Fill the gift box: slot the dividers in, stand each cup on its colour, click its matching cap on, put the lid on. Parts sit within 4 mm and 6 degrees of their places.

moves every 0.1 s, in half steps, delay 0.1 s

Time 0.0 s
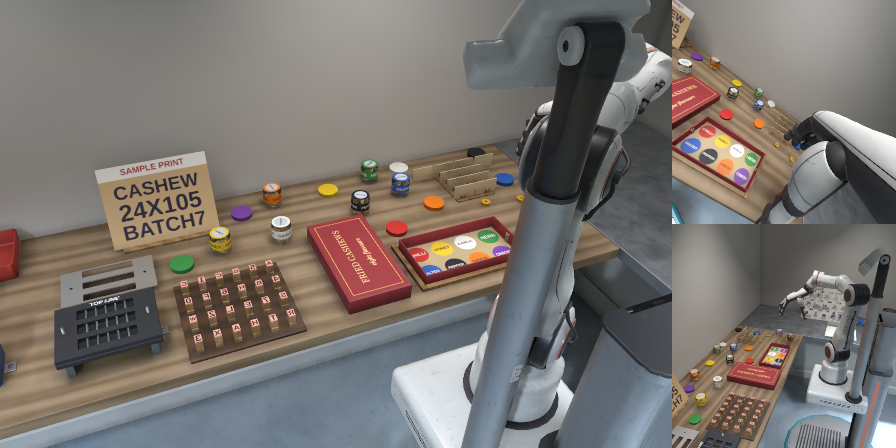C538 R613660510499600500465500594136t521485675i530648677m506649678r482650673l460647646e570590397

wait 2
Ri501500500m501500500r500485502l500497502
Ri503500500m502500500r501441491l502469509
Ri503500500m503500500r502417458l509424494
Rr503431425l510414454
Rr502469435l506447436
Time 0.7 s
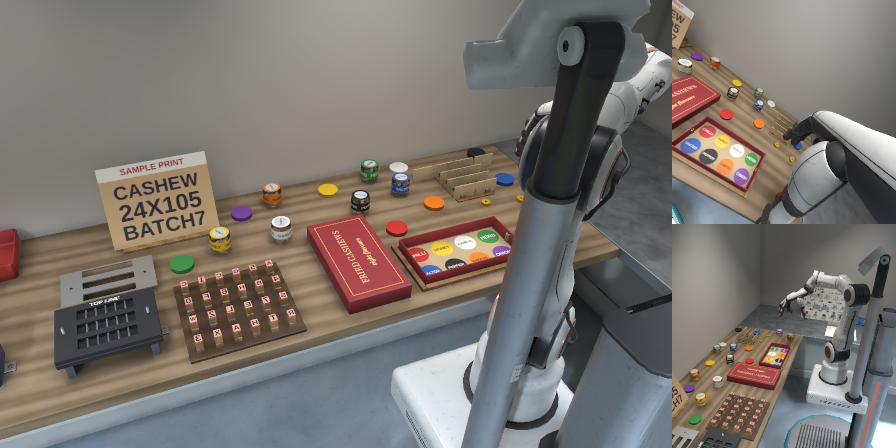C538 R613660510500600500465500594136t521485675i533648677m508649678r484572646l466587649e570590397

Rl501487452
Rr501500492l499502479
Ri501498501r501500497l501501492
R498506511t500506501i501491501m500494500
R494514530t500511502i500486501m500488500l501500498
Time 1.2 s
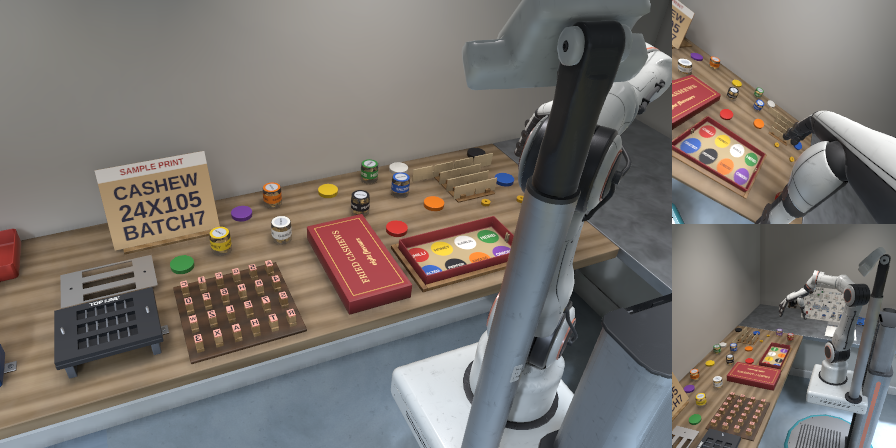C538 R613660511500600500465499594136t521484675i534647678m509649678r486557595l469555586e570590397

R490522550t500512501i500488500m500488500
R490528565t500513500i500490499m500488500
R488534574t500510500i500489500m500488500
R487536577t500511500i500488500m500488500
R485534578t500512500i500487500m500488500
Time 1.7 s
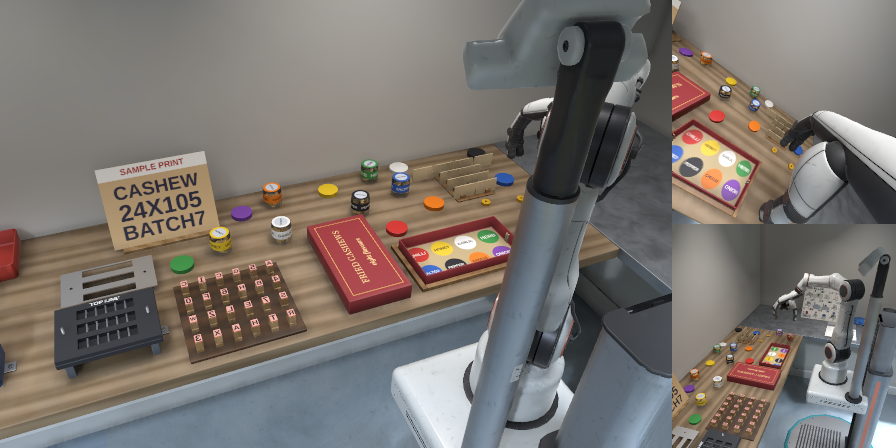C538 R610668527499600499465501594102t522503677i533626678m509629678r486557594l470555585e578588406

R485534578t500510500i500488500m500488500
R487534577t500510500i500488500m500488500
R487534577t500510500i500488500m500488500
R486534579t500510500i500488500m500488500
R486536579t500510500i500488500m500488500
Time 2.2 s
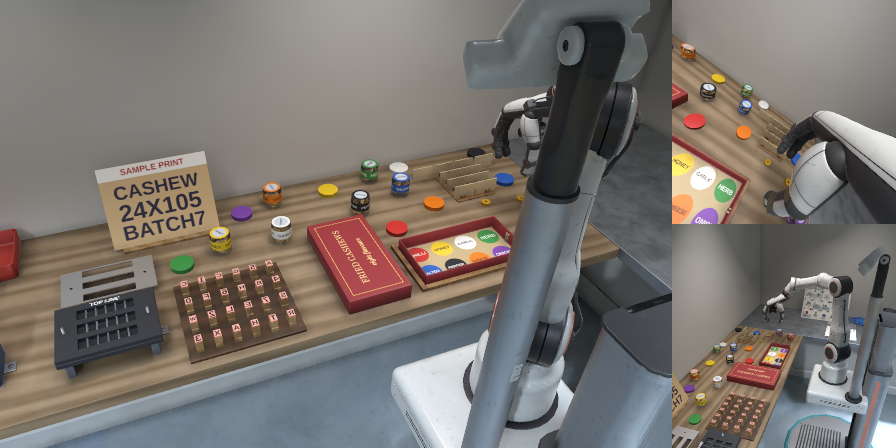C538 R607678548499600499465501594066t522520677i534606678m509609678r486557594l470555585e586588424

R487534577504500501500t500510500i500488500m500488500
R485534578t500510500i500488500m500488500
R486534579t500511500i500488500m500488500
R487534577503500501500t500511500i500494500m500489500
R487534577t500512500i500496500m500494500
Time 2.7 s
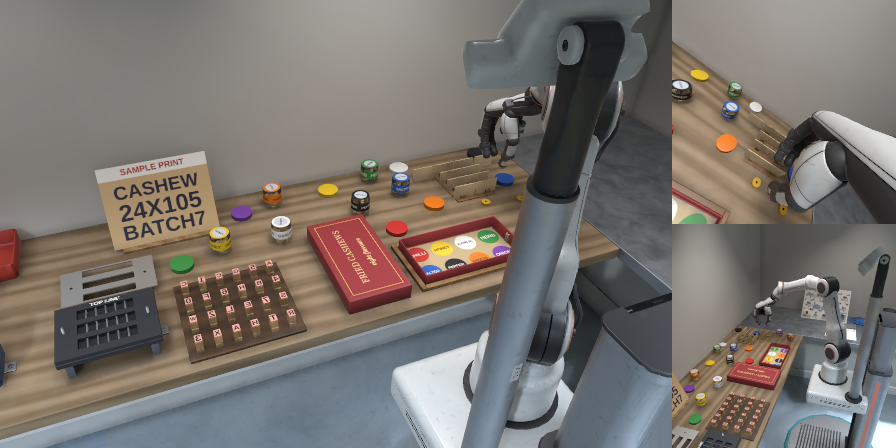C538 R603688570499600499465501594031t522536677i534587678m509590678r486557594l470555585e591594444

R487534577t500504500m500499500
R487534577t501510497i499493498m500494498r500501498l501501498
R487532577t500503500i500499500m500498500r500501500l501500500
R487532577504500501500t500505499i500498499m500498499l501500500
R487534577t501513496i499495498m500495497r499500498l500500497
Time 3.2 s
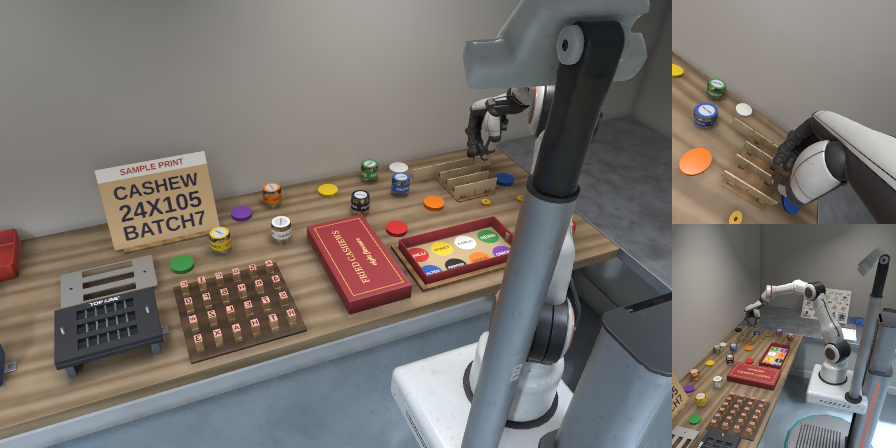C538 R599698592499600498464501593013t522548676i533582678m509583677r486557593l470556584e594605464

R487534575t499499500i500501500m500501500r500500501l499500500
R487532571t500505499i500499500m500498500r500500499l500500499
R489528559t500508498i500497499m500496499r500501496l501501497
R492522543t499497502i501503501m500502501r500500501l501500501
R497512527
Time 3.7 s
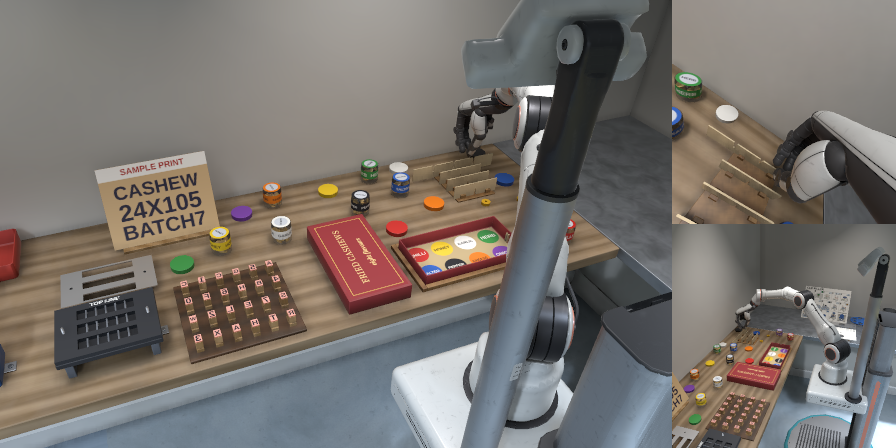C538 R595707610498600499464501593000t522559673i533578676m509579676r486558590l470556581e595621481

Rt499491503r500500503
R500498500l500500501
R501496497502500499500
hold
R499498498
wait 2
R499496496
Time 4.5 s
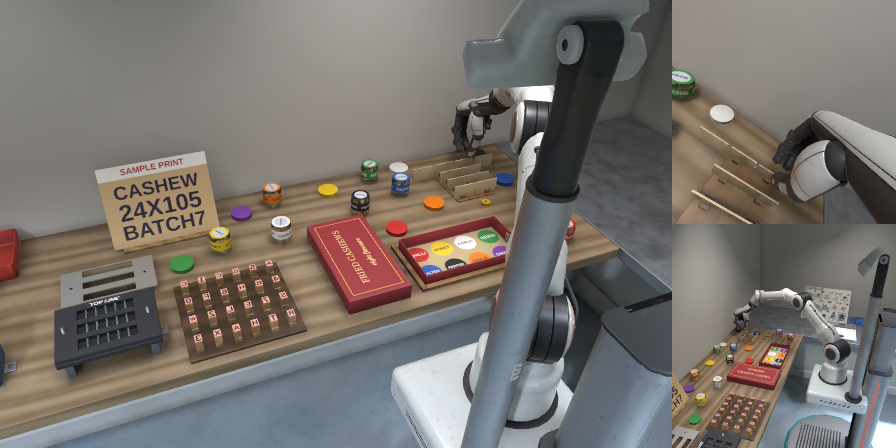C538 R595708613499600500464500593013t521549677i534584678m509584678r486558593l470555585e595625484

hold
hold
hold
R497510497
R495522498
R495532498500498500500
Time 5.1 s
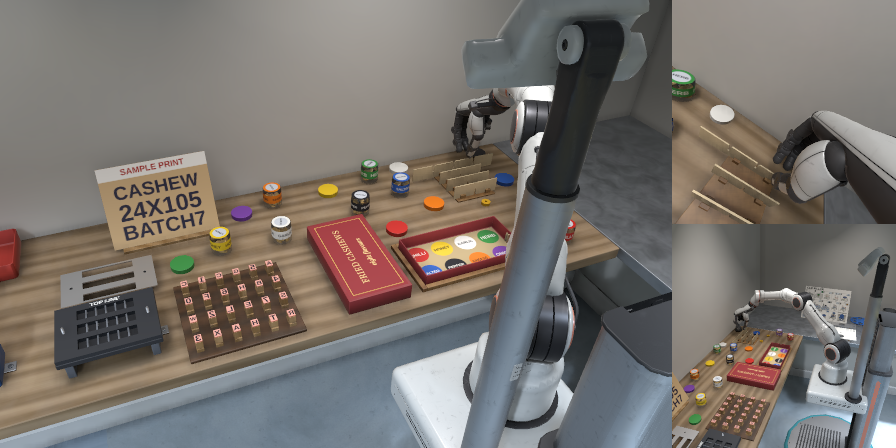C538 R595709613499600500464500593013t521549677i534584678m509584678r486558593l470555585e595625484

R497534499502498499500
R499532498
R499524498
R499512498
hold
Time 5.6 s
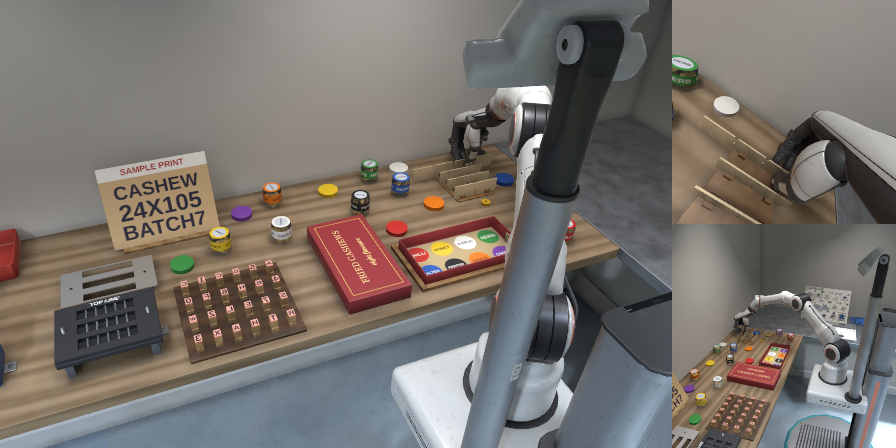C538 R594718613499600500463499593013t521549677i534584678m509584678r486558593l470555585e595627485

hold
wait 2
Rt500506500i500495500m500496500
hold
R499498498500502500500t500506500i500495500m500495500
Rt500505500i499494500m500495500
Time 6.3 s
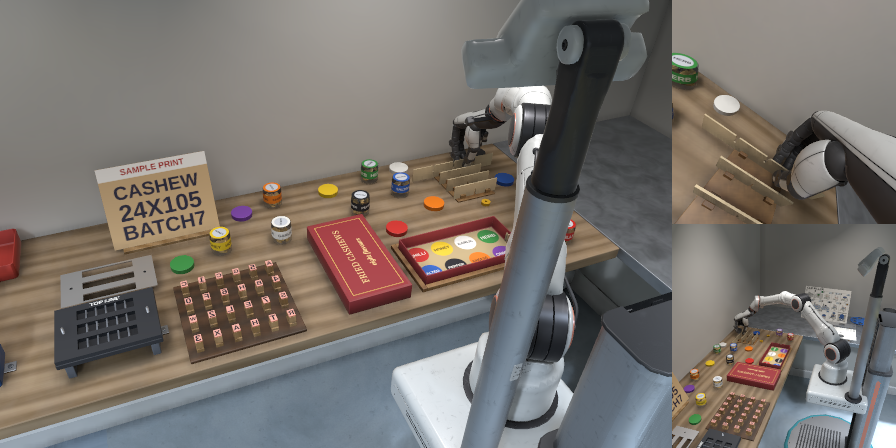C538 R595719613499600500464499593004t521554677i534579678m509580678r486558593l470555585e595627485

Rt500505500m500495500
Rt500500499i500499500m500495500
R499498496t501506498i499497499m500498499
R499494496t502516494i498493497m500495497r500500497l500501497
R500472494t503526491i497489496m499492495r500500496l501500496
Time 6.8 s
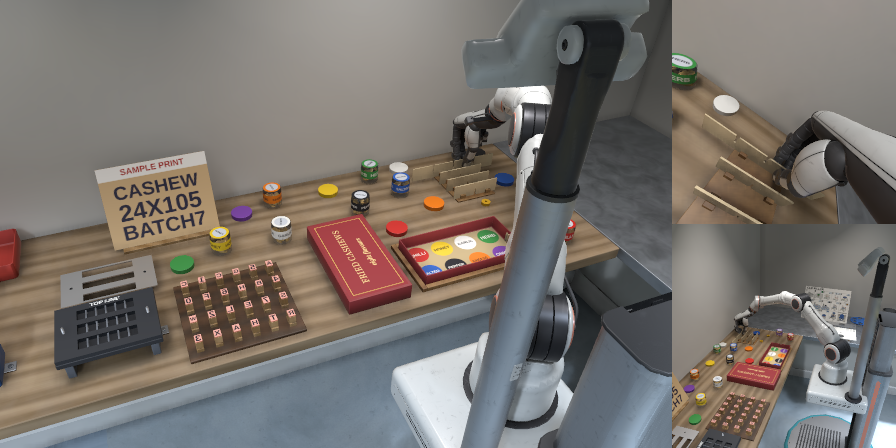C538 R594719613499600500464499593000t521556677i534576678m509576678r486558593l470556585e595627485

R499446485500498500500t503526490i497488495m499490494r500500496l501501496
R497428463i498487495r500500496l501501496
R493428439501500502500r500500496
R490450414m499489495r499501496l500501497
R489476398501500502500r499501496l500501497
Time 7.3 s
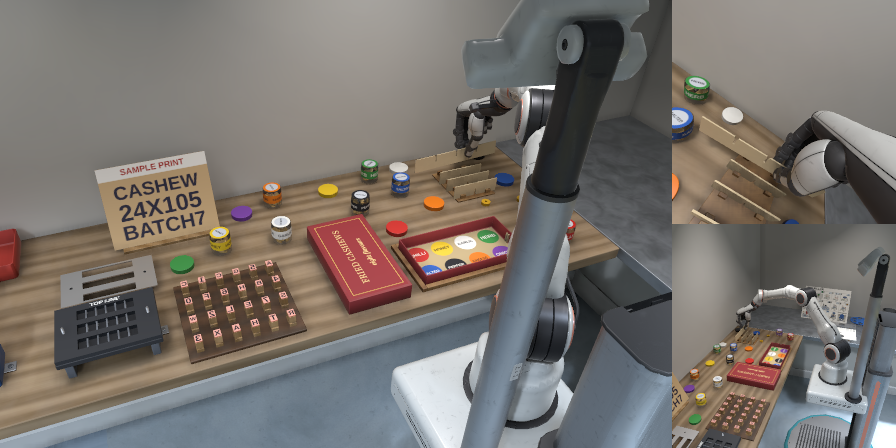C538 R593704603498600502464498593000t521558676i534575678m509577677r486558587l470557578e594616477

R487492394501500502500
R487498394499500503500r500501496l500501497
R489502393499500503500
R489502391499500503500r500501497l500501497
R488500390499500503500r500502498
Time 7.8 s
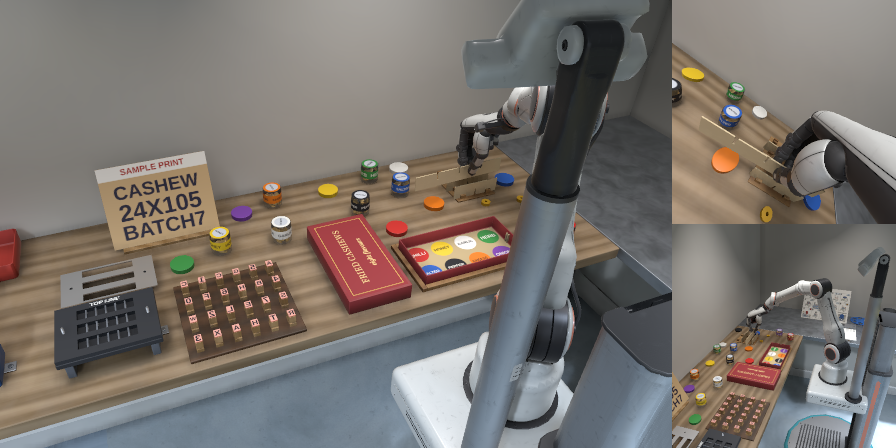C538 R591702575497600504465495593000t521558676i534575678m508577678r486559581l469559574e590598453

R489500391499500503500
R491500393
R491502393497500503500
R490502395497500503500
R489504393499500503500
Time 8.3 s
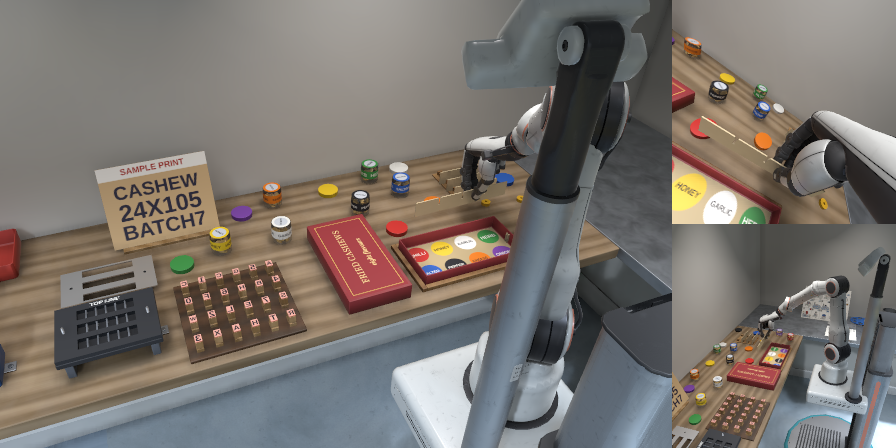C538 R588703545494600506466493594000t521558676i534575678m508577678r486560580l469559572e586589429

R490508395
R492514401
R495524427496500501500
R496532453
R498524477
